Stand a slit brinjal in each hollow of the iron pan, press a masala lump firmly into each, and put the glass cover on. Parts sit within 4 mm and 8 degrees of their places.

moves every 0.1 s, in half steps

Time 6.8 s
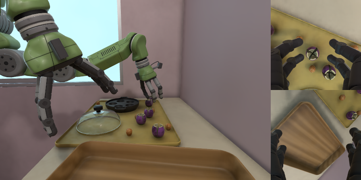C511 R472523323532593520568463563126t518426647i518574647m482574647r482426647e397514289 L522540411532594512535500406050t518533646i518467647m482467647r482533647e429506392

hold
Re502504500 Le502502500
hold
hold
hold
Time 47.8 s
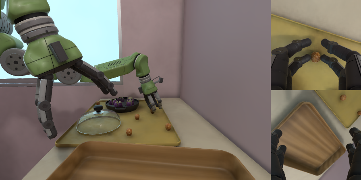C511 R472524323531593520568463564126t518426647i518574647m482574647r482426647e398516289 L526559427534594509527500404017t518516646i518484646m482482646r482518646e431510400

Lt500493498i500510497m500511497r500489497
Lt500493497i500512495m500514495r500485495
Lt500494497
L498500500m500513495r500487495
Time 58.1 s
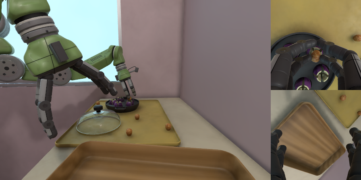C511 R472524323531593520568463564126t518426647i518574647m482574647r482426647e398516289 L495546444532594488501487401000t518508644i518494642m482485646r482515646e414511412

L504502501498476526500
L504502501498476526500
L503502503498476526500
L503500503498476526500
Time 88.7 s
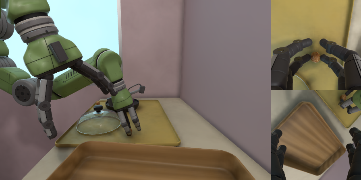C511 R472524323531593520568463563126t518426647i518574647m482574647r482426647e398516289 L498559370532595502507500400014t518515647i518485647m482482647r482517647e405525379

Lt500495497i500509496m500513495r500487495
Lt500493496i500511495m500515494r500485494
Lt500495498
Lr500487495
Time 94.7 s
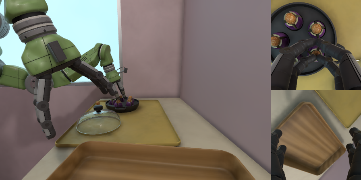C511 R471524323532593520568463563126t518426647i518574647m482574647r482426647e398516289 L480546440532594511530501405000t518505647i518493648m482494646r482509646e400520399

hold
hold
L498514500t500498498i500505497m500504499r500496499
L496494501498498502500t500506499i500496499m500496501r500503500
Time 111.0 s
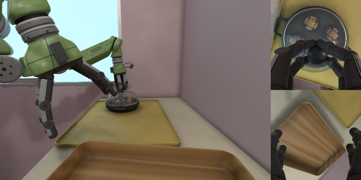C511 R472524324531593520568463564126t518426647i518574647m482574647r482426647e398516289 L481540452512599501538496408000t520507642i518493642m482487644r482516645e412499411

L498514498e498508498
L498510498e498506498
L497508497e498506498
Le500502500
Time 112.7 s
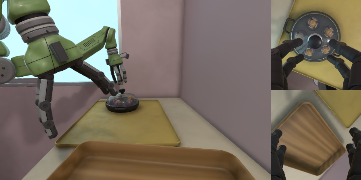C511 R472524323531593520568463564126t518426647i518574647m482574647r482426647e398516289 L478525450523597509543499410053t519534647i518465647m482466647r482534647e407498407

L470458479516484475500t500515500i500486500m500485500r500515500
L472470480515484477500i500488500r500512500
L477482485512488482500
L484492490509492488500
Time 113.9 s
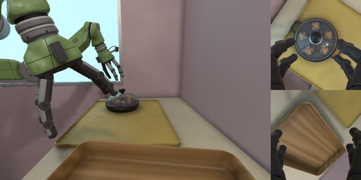C511 R472524323531593520568463564126t518426647i518574647m482574647r482426647e398516289 L473519447537590524553500415080t519548646i518452647m482453646r482548647e396507399

done
